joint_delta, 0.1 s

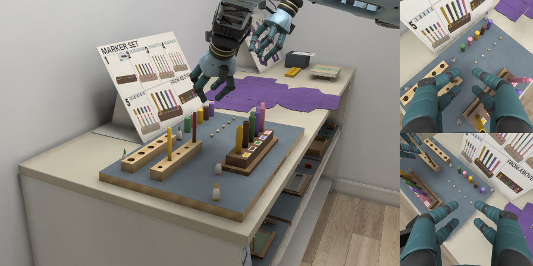R joints 55 70 -47 111 88 -71 80, 518 -253 247, 38 39 -84, 71 -71 0, 27, tips 19 -22 131, 19 22 131, -19 22 131, -19 -22 131. L joints 109 31 -121 100 -92 37 -63, 552 32 186, 38 -39 -84, -71 -71 1, 19, tips 19 18 131, 19 -18 131, -19 -18 131, -19 18 131. Torso joints 730. Base. Camera 151 905 456, 41 -84 -37, -89 -45 3

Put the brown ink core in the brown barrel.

R500500500501500499500500t500500500i500500500m500500500r500500500 L455490508411547488402499t500500500i500501500m500500500r500500500 B500500500
